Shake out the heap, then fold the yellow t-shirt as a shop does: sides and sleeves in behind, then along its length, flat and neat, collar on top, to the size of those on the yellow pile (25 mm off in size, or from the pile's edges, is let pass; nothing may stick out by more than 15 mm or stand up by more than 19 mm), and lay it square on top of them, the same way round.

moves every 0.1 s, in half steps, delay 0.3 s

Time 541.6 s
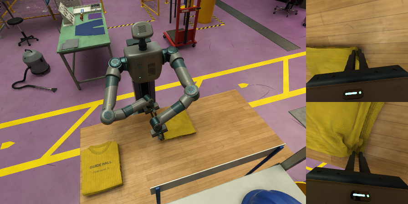C549 R491810471518598506407519467015e409735421 L506811416518598507408519467012e560713456

hold
R501500503500500500497 L502502501500502500497
hold
R501502503500500500497
hold
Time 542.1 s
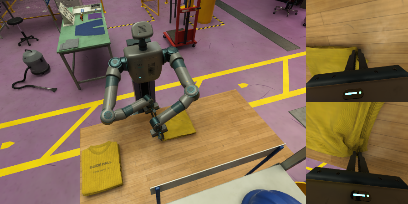C549 R491810471518598506407519467006e409735421 L506810416518598507408519467010e560713456

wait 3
R496498500502500496512
R489492499504500493532
R481486497504500493500
R476476494503500495518e456476498
R477470497501500503500
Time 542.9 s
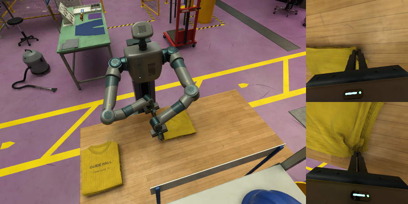C549 R491810471518598506408519467004e408735421 L506811416518598507407519467010e560713456

R482466500497500510504
R490468506495500513500
R497472510495500513500
hold
hold
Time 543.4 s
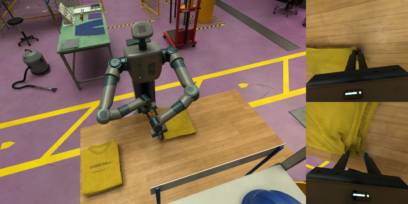C549 R487806470520598508408522467058e402731421 L506810416518598507408520467010e560713456

R500496504498500504500
R499498502
hold
hold
hold
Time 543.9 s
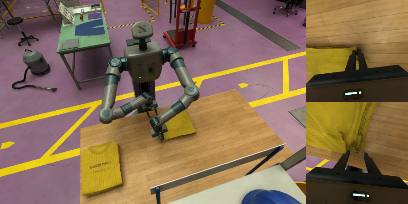C549 R487803471515599506407516467058e408728419 L506811416518598507407519467010e560713456

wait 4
R512502506499500502500
R522508509500498504500
R522522509
R516532508498498504500
R506528505
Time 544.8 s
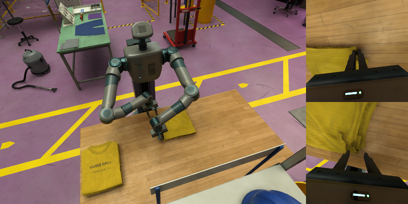C549 R487803471514599505407515467058e409728419 L506811416518598507407520467010e560713456

R503518504
hold
hold
hold
R499498502
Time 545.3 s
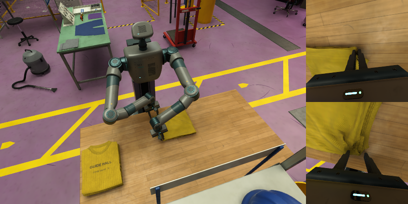C549 R489808472511599505407512466058e414732420 L506811416518598507407519467010e560713456

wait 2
R499500502
R501502503
R501504503e498498499
R501506503e500500500
R500506500500502500500e498498499
R500506500
R500506500
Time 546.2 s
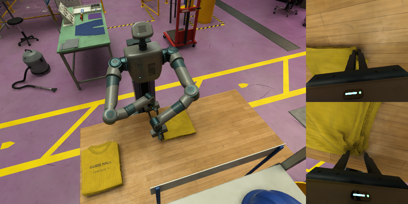C549 R489808472512599504407512466058e414732420 L506811416518598507407520467010e560713456

R499506502
R499506502
R501506503
R501506503
R501506503
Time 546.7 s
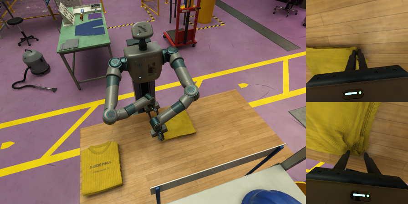C549 R489810472512599504407513467058e414732420 L506811416518598507407520467010e560714456

R499506502
R499508502
R499508502
R499508502
R501498503 L501498503
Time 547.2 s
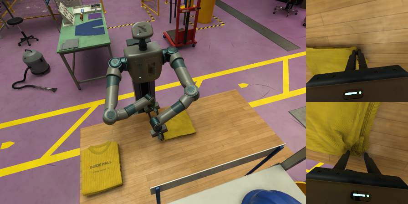C549 R489811472512599504407513467058e414733421 L506811416518598507407520467010e560714456

hold
hold
R499500502
hold
hold
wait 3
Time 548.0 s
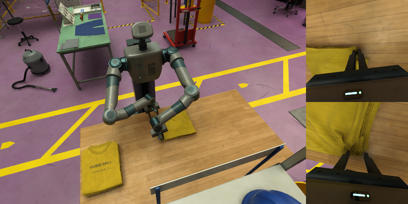C549 R489811472512599504407513467058e413734421 L506810416518598507407519467010e560713456

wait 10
R503502504500500500496
R505504503
R505504503501500498497
R505502503501500498497
R504502505501500498497
R506502505501500498497
R507502504502500496497
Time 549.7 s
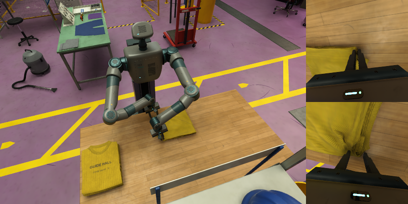C549 R490811472513599505407514467051e413734421 L506810416518598507407519467010e560713456

R507502504502500496497
R507502504500500496497
R507502504501500494497
R509502505501500494497
R509502505504500493500
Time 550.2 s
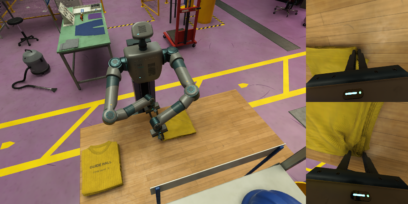C549 R491811473515599506407516467044e412735421 L506810416518598507407519467010e560713456

R509502505504500493497
R511502506503500490500
R508502506504500488497
R511504506504500488500
R508504506505500487497
